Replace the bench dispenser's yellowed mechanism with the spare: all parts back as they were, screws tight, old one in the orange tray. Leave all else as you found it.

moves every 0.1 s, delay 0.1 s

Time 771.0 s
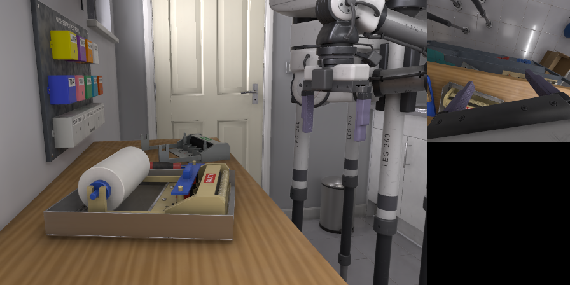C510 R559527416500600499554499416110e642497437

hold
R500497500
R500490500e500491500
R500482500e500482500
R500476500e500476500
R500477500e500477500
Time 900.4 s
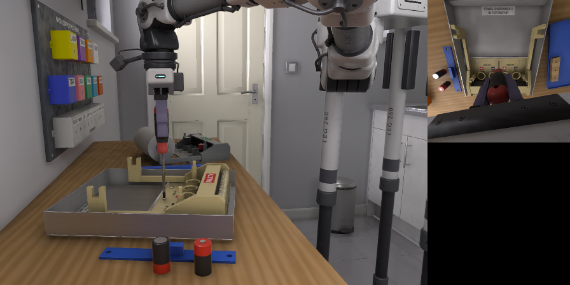C510 R476527429500600500465500594030e544465370

R500501501500440499500e497504500
R499501501500440499500e498502500
R499501501500440499500
R499501500500440499500e498502500
R499501500500439499500e499501500
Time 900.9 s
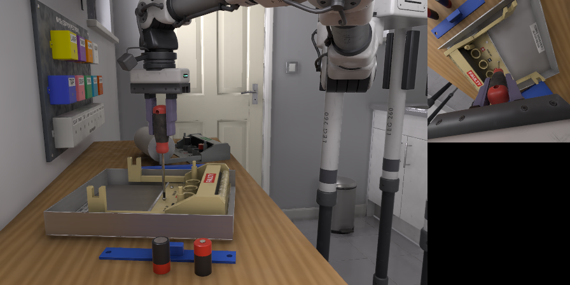C510 R475527430500600500401500516030e543464370

R499501500500443499500
R500501500500463500500
R500501500500485500500
hold
hold
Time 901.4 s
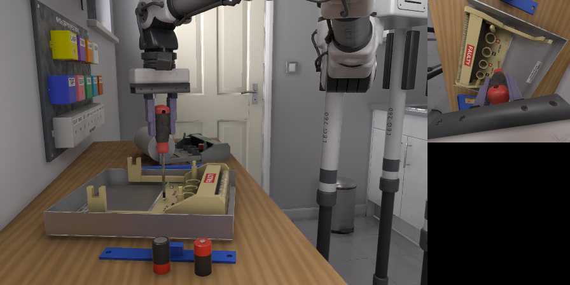C510 R475527430500600500412500452030e544462371

R500495500500514500500e498507498
R500491501500530500500
R500492500500546500500
R501496500500556500500
R501499500500561501500
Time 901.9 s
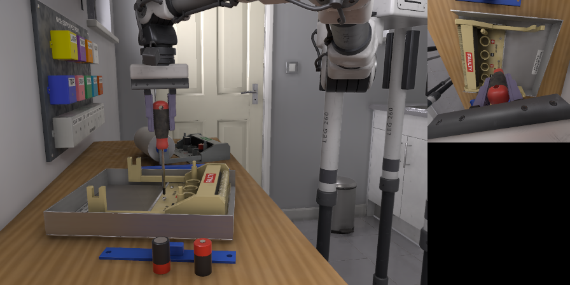C510 R475525430500600500400500497030e542467370

R501501500500562501500
R501501499500562500500e496523495
R501500499500563500500
R500501499501563500500
R500501499501562500500
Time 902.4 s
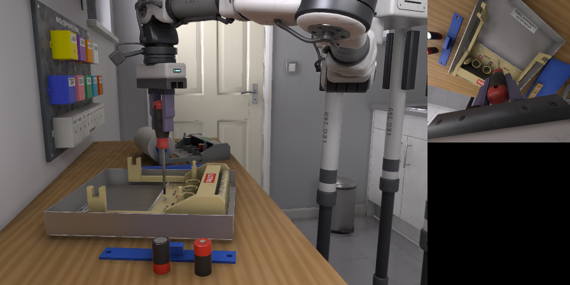C510 R476525429500600500451500587030e540478368

R500501499500562500500
R499500499500562501500e499506499
R499500499500562501500e501498500
R500501499500562500500
R500501500500563500500e499503500
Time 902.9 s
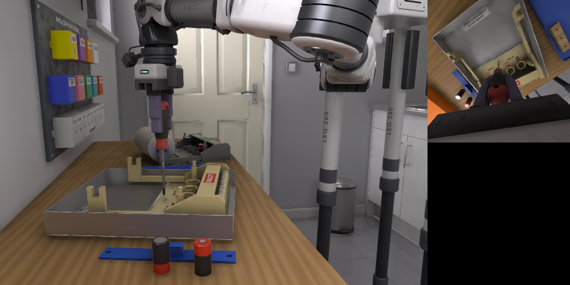C510 R475525429500600500555500584030e540481367

R499500500501559500500e501497500
R499500500501538500500
R500500500500515500500
hold
hold
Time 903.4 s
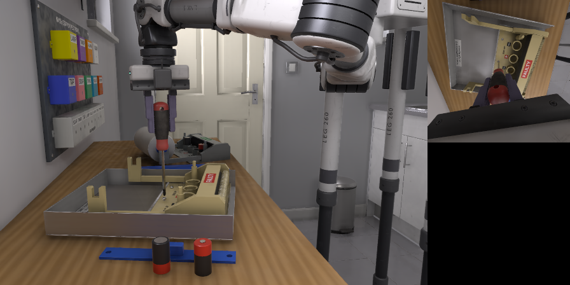C510 R475526429500600500595500532030e540481367

R499501500500500500500
R499502500
R499504500
R500505500500498500500
R500504500500489500500
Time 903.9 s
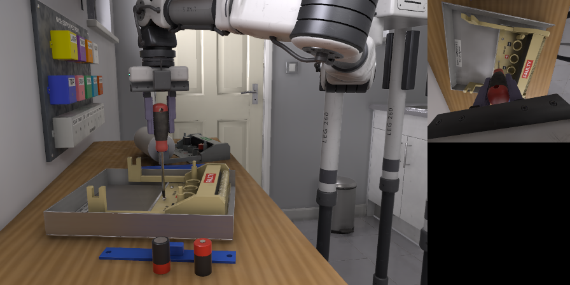C510 R475527429500600500595500532030e539481367

R500502499500476500500
R501502500500459500500
R501502500499446500500
R501502501499439500500
R500502501500438499500
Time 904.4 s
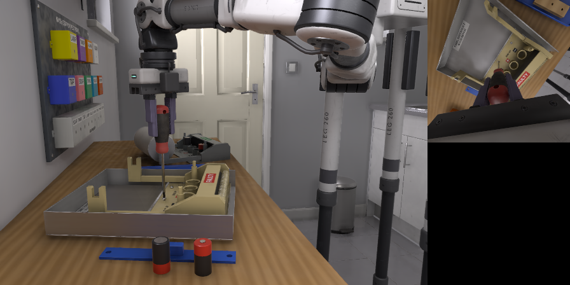C510 R475527429500600500559500581030e541476368

R500502501500438499500
R500502501500438499500
R500502502499437500500
R500502502499437500500
R500502501500437500500e500495502
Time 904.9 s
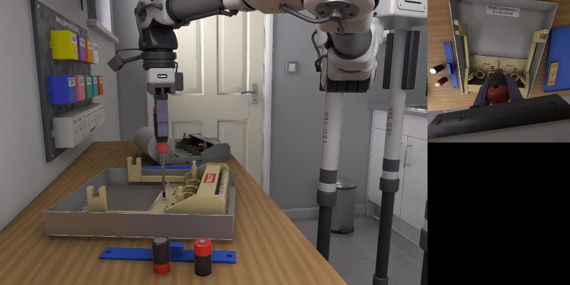C510 R475527429500600500456500590030e543465370

R499502501500438500500e499503499
R499502501500438499500e498504499
R499502501500438500500e499502500
R499502501500437500500
R499502500500441500500
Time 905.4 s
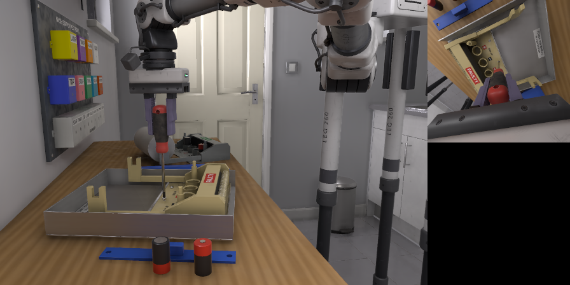C510 R475527430500600499400500503030e543464371

R499502500500462500500
R499502500500484500500
hold
hold
R500494501501514500500e500506497
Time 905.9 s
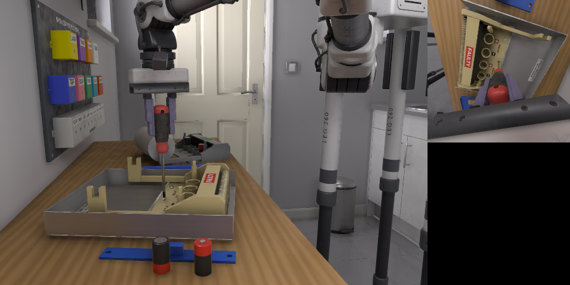C510 R475527430500600500409500459030e543461372

R500488501501530501500e500509496
R501489501500545501500e498514495
R501495501500555501500
R502499503500560500500
R501500503500561500500
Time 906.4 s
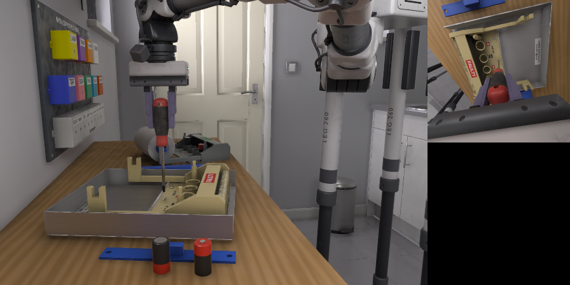C510 R475524430500600500403500525030e542468369

R501500505500562500500
R501501506500562500500
R501501507500561500500e490521499
R501501508501561500500
R501501509501562501500
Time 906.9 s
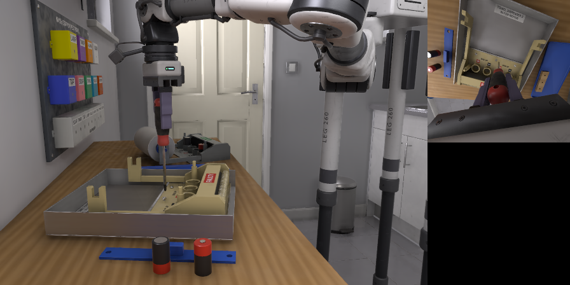C510 R476524433500600500476500597030e537478369

R501501509501562501500
R501501510500562500500e493498504
R500501511500561500500e493497504
R500501511500561501500e492503504
R500501511501562500500e492502504
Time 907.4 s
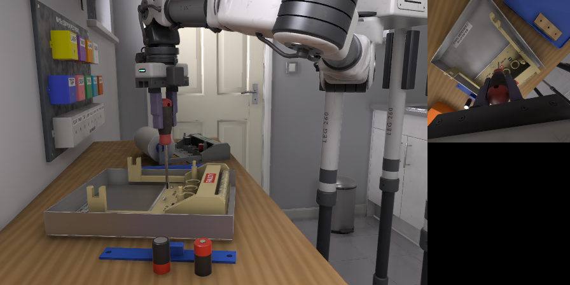C510 R476525438500600500574500567030e533481370

R500501511500562500500e492497505
R500501511500561500500e491501505
R501501512500561501500e490507505
R500501511501562500500e493497505
R500501511501562500500e493498505
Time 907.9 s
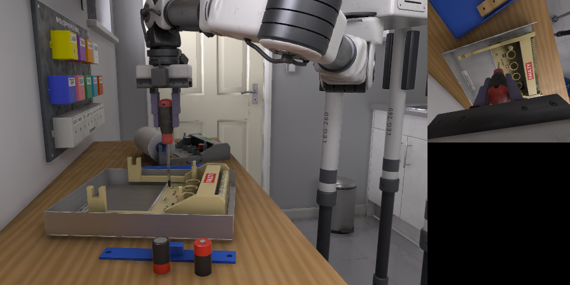C510 R476525444500600500594500466030e529481373

R500500510500562500500
R500500510500561501500e493501504
R500501508500561500500e495495504
R501501507500562500500e495501503
R501500506501562500500
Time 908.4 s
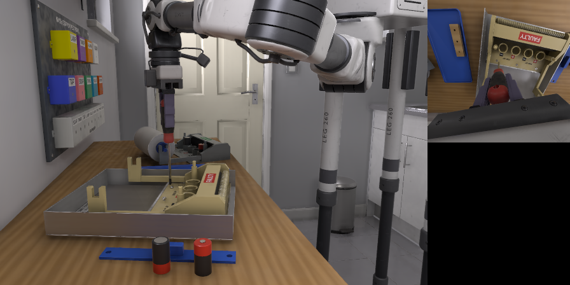C510 R476526449500600500514500401030e525481375

R501500505501562500500
R501500503500557500500
R501500502500537501500
R500500501500515501500
R500500500500503500500
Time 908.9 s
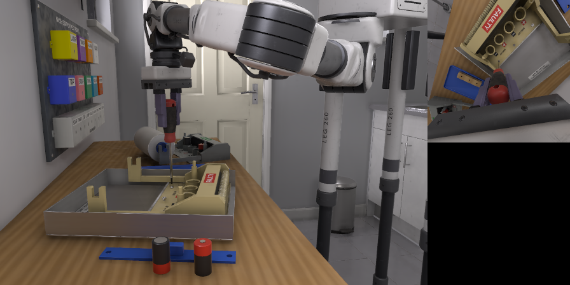C510 R476526451500600500433500426030e523487376

hold
hold
R501502499
R501504499
R501506499
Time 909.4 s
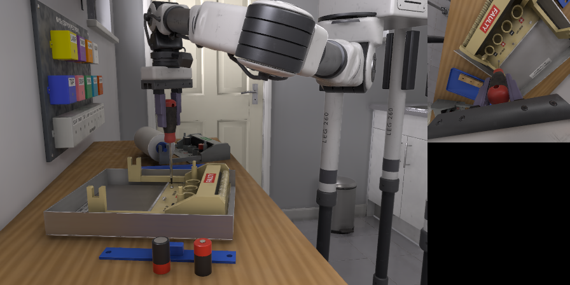C510 R476526450500600500433500426030e523487376

R500506500500496500500
R500504499500476500500
R500502499500454499500
R499502499500441499500
R499502499499438499500
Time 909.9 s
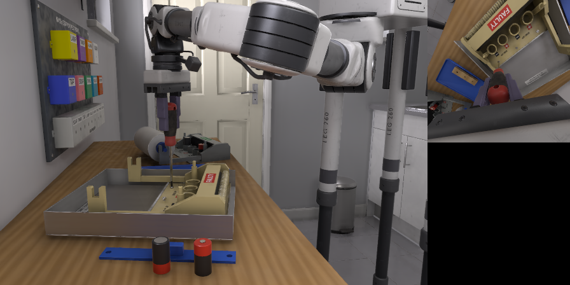C510 R476528450500600500468500405030e525484375

R500502499499438499500
R500501498500438499500
R501501498500438500500
R501501498499438499500
R501501499499438499500
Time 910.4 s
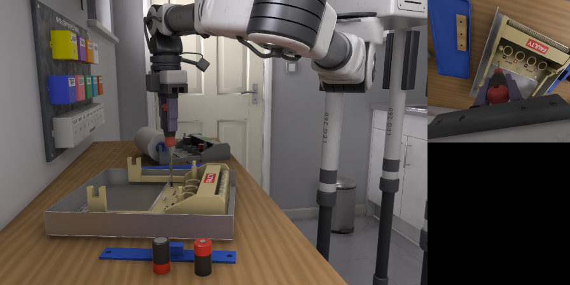C510 R476528449499600501569501428030e527476375

R501501499499438499500
R501501499499438499500
R501501499499438499500
R501501499499438499500e504482504
R501501499499438499500e502487504
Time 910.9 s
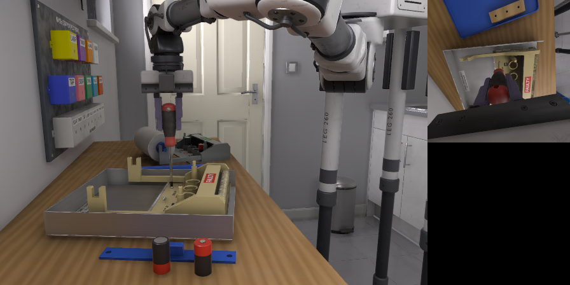C510 R477528449500600501596500528030e530467376

R501501500499438499500e499497502
R501501500499438499500e499499501
R501501500499439499500e497504501
R501501500499439499500
R501501501499438499500e498500501
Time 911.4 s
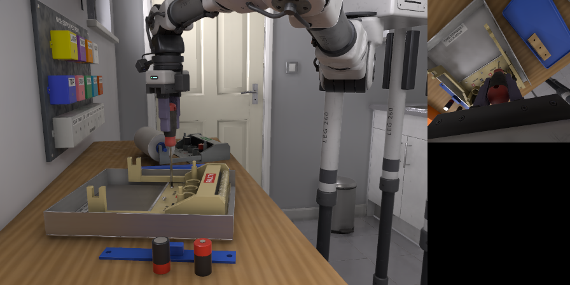C510 R477528449499600501520499598030e531465376

R500501501499438499500e498498502
R500501500499438498500e496506500
R499501500499438499500e497502501
R500501500499438499500e499496502
R499501500499438499500e498499502
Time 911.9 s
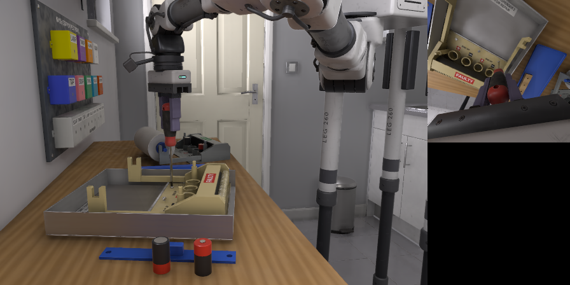C510 R477528450500600501423499563030e530465377

R499501500499438499500
R499501500499442499500e500489505
R500501500499462499500
hold
hold
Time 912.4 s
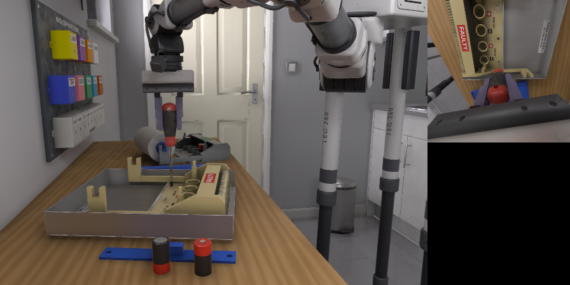C510 R477528450500600501402500481030e531462378

R500501499
R500500499499503500500
R500495499499514500500
R501491499499528500500
R501491500500544500500
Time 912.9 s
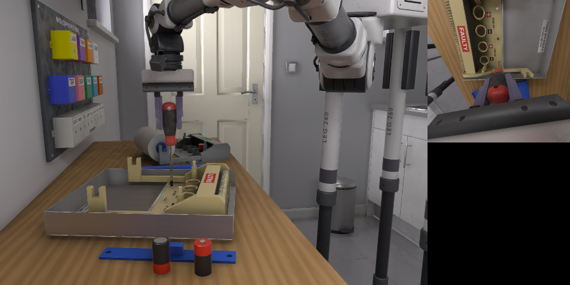C510 R477526450500600500400500499030e530463377

R501496501500554500500
R500500500500559500500
R500501499500560500500e494524495
R500500499501560501500
R501500499501560501500
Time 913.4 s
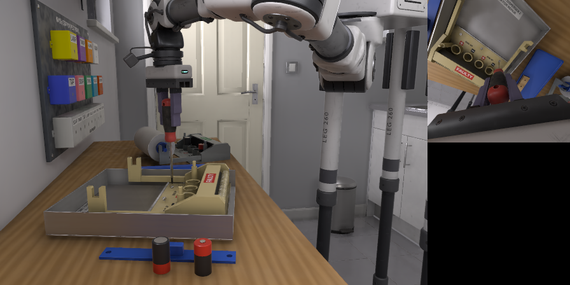C510 R477525450500600500446500584030e528473375

R500500500500560500500
R500501500500560500500
R499501500500560500500
R500500499501560500500
R499500499501560500500e500501500
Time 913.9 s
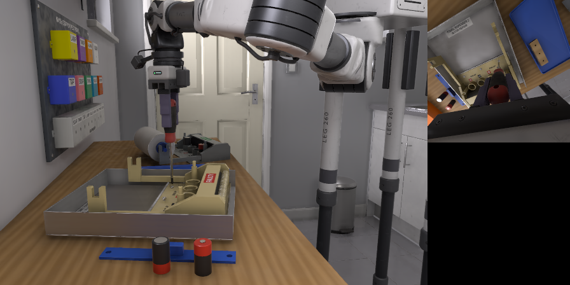C510 R477525449500600500546500589030e526481375

R499501499500559500500
R499500500500559501500
R499500501501560501500e500498501
R499501500501560500500
R499500500500560500500
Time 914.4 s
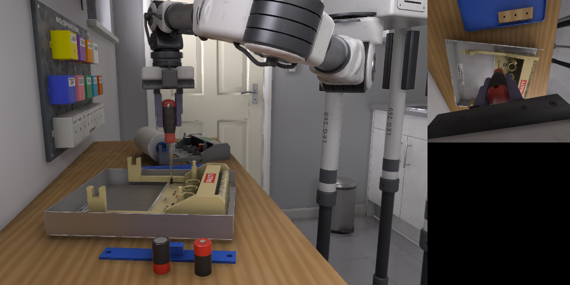C510 R476526449500600500600500504030e526481375

R499500501500560500500e498501501
R499501501500560500500e500494501
R499500501500560500500
R500500502501560500500e499499501
R499500502501560500500e500497500
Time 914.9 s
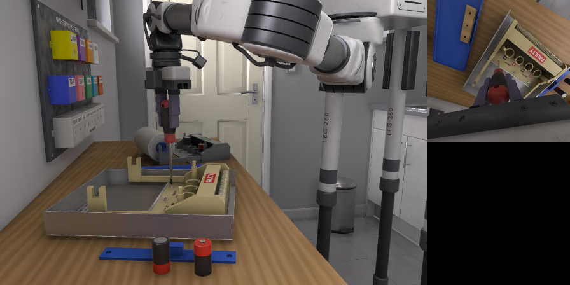C510 R476526450500600500553500415030e525482375

R500501501500556501500
R500500501500537501500
hold
R500500500500503500500
hold
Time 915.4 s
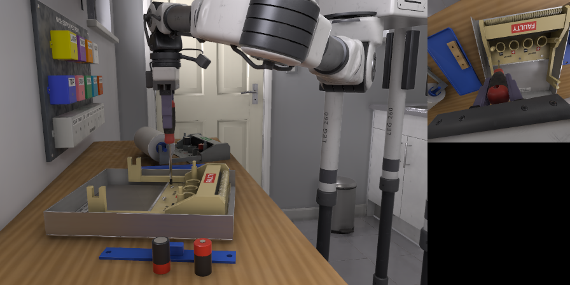C510 R476526450500600500502500400030e524483376

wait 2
R501501499
R501504499
R500506500500498500500
R500504500500488500500
R500502500500476500500
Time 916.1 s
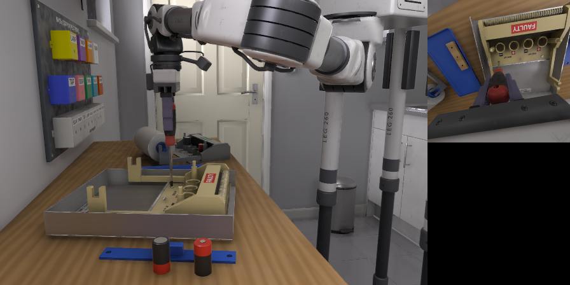C510 R476528450500600500504500400031e525483375

R500501499500459500500
R500501499500446499500
R500501499500439499500
R501501499499439499500
R501501499499439500500
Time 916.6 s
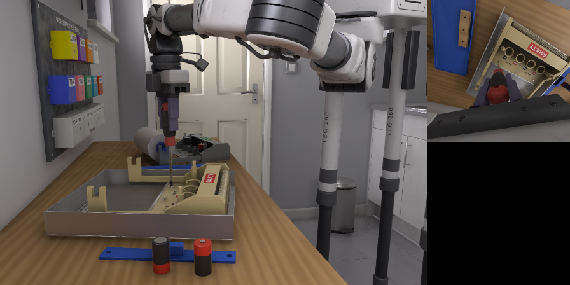C510 R476528450500600500576500435030e527476375

R501501499499438499500
R501501499499438499500
R502501499499438499500
R502502500499439499500
R502501500499439499500e503489502
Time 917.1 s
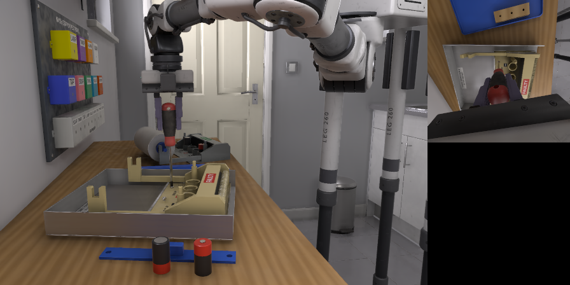C510 R477528449500600500593500537030e530466376

R501501500499438499500e500496502
R501501500499438499500e498503500
R501501501499438499500e498502500
R501501501499439499500
R501501501500439499500e499499501
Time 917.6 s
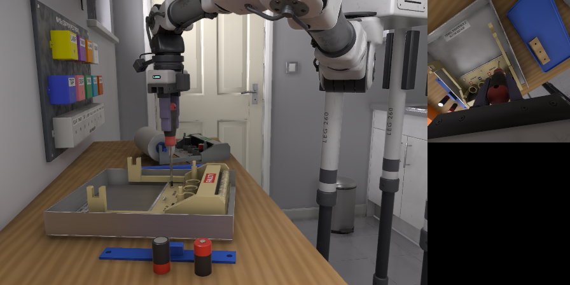C510 R477528450499600500511500599030e530465377

R500501501500438499500e499499501
R500501501500438499500e496508500
R500501501500438498500e498501501
R500501501500439499500e498501501
R499501501500439499500e498500501
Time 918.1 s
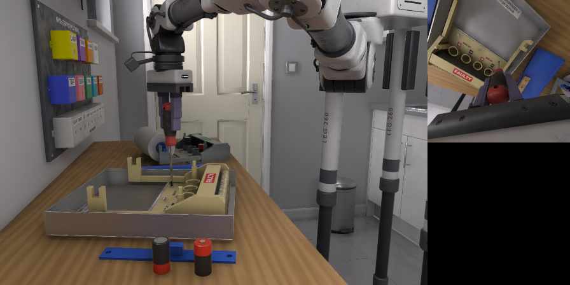C510 R477528450499600500417499556030e530465377

R499501501500438499500
R499501500500442499500
R500501500500462499500e502489504
hold
hold
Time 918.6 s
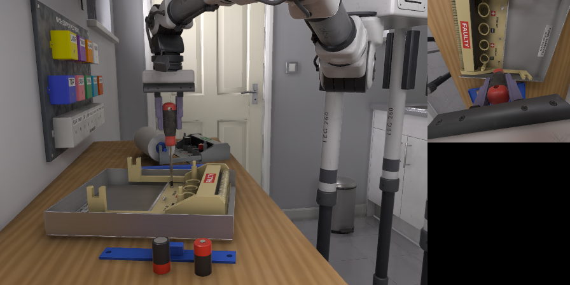C510 R477528450499600500404500473030e530461378

hold
R500496500500514500500
R501491500500530500500
R501491500500545500500
R501496500500554500500
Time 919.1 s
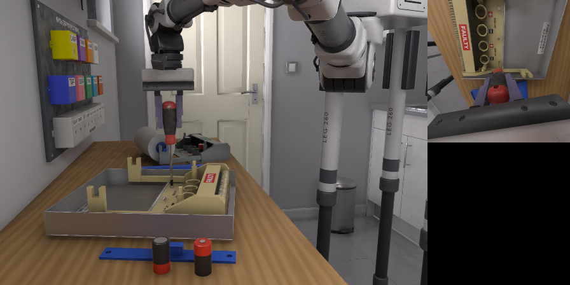C510 R477525450500600500400500499030e530464377

R500500500500559500500e493524495
R500500500501560500500
R500500499501560500500
R501500499500559501500
R500501499500560501500
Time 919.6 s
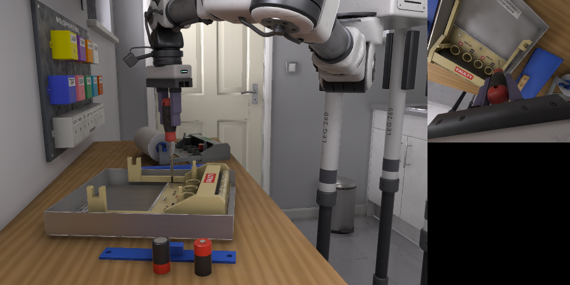C510 R477525450501600500447500585030e527474375

R500500500500560500500
R499500499500560500500
R500500499501560500500
R500501499501560500500e500505499
R499501499500560500500
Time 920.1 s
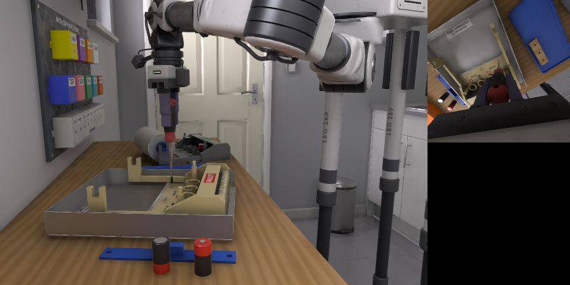C510 R477525450500600500548500588030e526481375

R499500500500560501500
R499500500501560500500e501497500
R499501500501560500500
R499500500500560500500
R499501501500560501500e500499500
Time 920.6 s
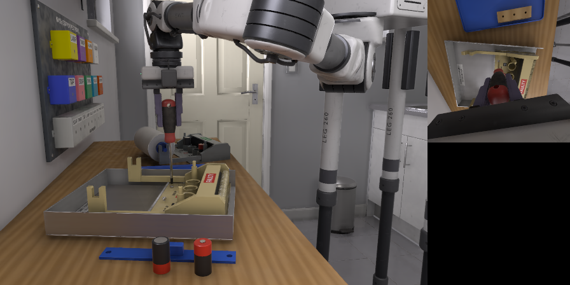C510 R477526449500600500600500502030e525483375

R499501500500560500500e501494500
R500500500500560500500
R500500501501560500500e498505501
R499500502501560500500e501497499
R500500501500556500500
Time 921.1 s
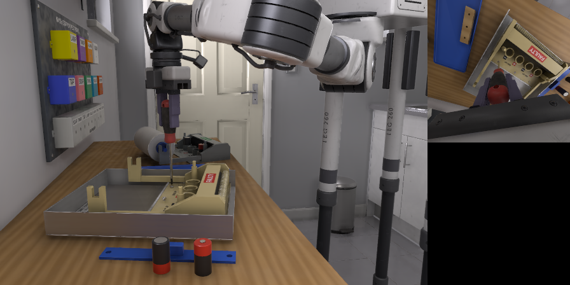C510 R476526450500600500551500414030e525482375

R500500501500536500500
R500501500500515500500
hold
R500499500
hold
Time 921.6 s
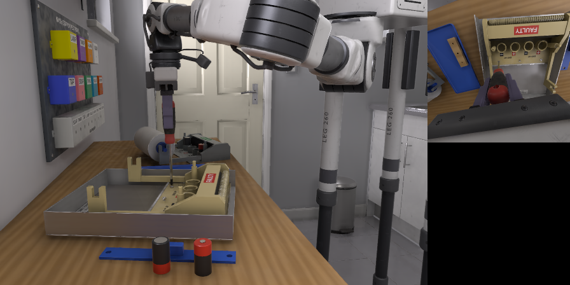C510 R476526450500600500510500401030e524483375

hold
hold
hold
R500499500
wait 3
R500504500
R500506500500498500500
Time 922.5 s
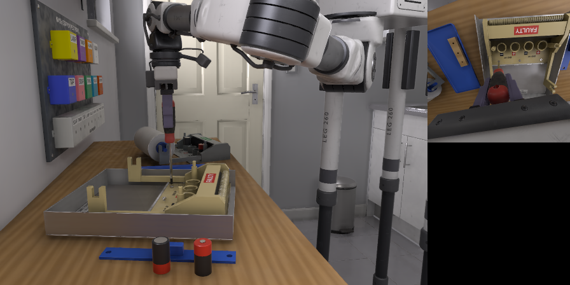C510 R476526450500600500511500401030e524483376

R500505500500489500500
R500502500500476500500
R500501499500460500500
R500501499500447500500
R501501499500441500500
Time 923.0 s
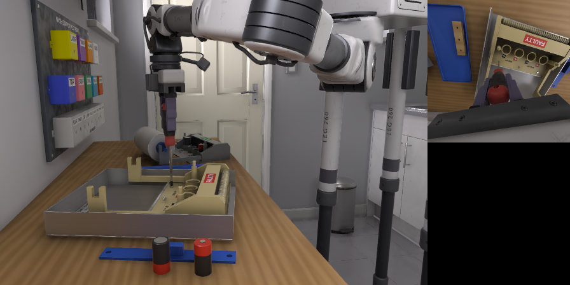C510 R476528450500600500558500419030e526480375

R501501499499440500500
R501501499499440500500
R501501499500439499500
R501501499500439499500
R501501500499439499500
